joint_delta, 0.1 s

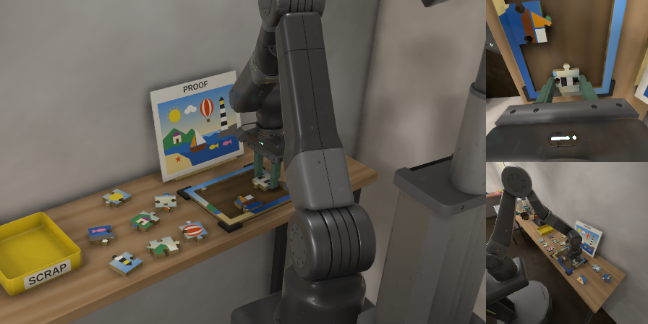R joints 14 45 90 0 45 -113, 520 -180 25, 0 0 -100, 99 16 0, 47. Torso joints 418. Base. Camera -574 586 822, 73 -47 -49, -51 -86 5

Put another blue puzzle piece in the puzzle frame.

R501502500500497499494 B500500500
